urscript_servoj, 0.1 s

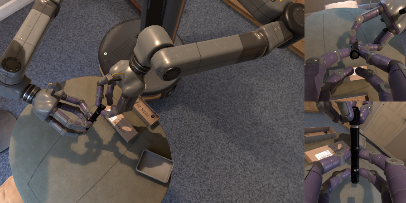R joints 50 -11 -34 51 85 -80 -18, 647 293 100, -31 88 -37, 74 46 49, 11, tips 23 -15 175, 22 15 175, -22 16 175, -22 -18 175. L joints -33 75 33 126 -111 60 -75, 569 317 166, 59 -14 -79, -24 -97 -1, 16, tips 22 17 176, 22 -19 176, -22 -11 173, -22 10 173. Torso joints 538. Camera 731 563 894, -35 -19 -92, -67 74 10
servoj([0.8657, -0.1957, -0.5952, 0.8983, 1.4805, -1.3943, -0.3095]) # right
rq_move(236) # right
set_thumb([0.023, -0.015, 0.175]) # right
set_index([0.022, 0.015, 0.175]) # right
set_middle([-0.022, 0.016, 0.175]) # right
set_ring([-0.022, -0.018, 0.175]) # right
servoj([-0.5815, 1.3081, 0.5674, 2.1991, -1.9344, 1.0406, -1.3032]) # left
rq_move(228) # left
set_thumb([0.022, 0.017, 0.176]) # left
set_index([0.022, -0.019, 0.176]) # left
set_middle([-0.022, -0.011, 0.173]) # left
set_ring([-0.022, 0.010, 0.173]) # left
set_torso([0.538])

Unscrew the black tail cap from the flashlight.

servoj([0.8662, -0.1955, -0.5946, 0.8984, 1.4811, -1.3944, -0.3071]) # right
rq_move(255) # right
set_thumb([0.023, 0.009, 0.163]) # right
set_index([0.021, -0.020, 0.155]) # right
set_middle([-0.023, -0.022, 0.153]) # right
set_ring([-0.023, 0.017, 0.157]) # right
servoj([-0.5476, 1.3302, 0.5323, 2.2110, -1.9461, 1.0448, -0.8602]) # left
rq_move(253) # left
set_thumb([0.022, 0.009, 0.173]) # left
set_index([0.022, -0.008, 0.173]) # left
